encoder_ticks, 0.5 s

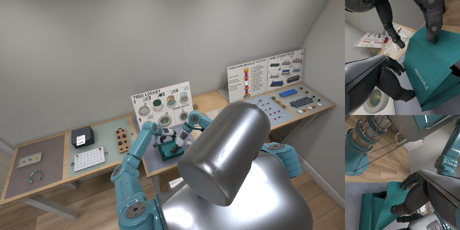R joints 42 19 -44 94 75 -84 -89, 421 -24 116, 28 24 -93, -66 75 0, 59, tips 15 9 125, 20 81 125, 4 85 126. L joints 53 11 -57 67 69 -60 -55, 518 -5 60, 14 0 -99, -3 100 -1, 60, tips 17 -9 124, 22 -84 125, 4 -84 125. Torso joints 360. Base. Camera -36 188 966, 61 -25 -75, -38 -93 0
2527,2269,1544,3118,2907,1089,1031,59,15,9,125,20,81,125,4,85,126,2655,2177,1394,2808,2828,1364,1427,60,17,-9,124,22,-84,125,4,-84,125,360,0,0,2048

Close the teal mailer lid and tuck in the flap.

2528,2266,1542,3104,2905,1093,1020,61,15,8,124,22,84,126,4,85,126,2654,2177,1395,2808,2829,1365,1427,59,16,-10,125,21,-84,125,4,-85,125,360,0,0,2048
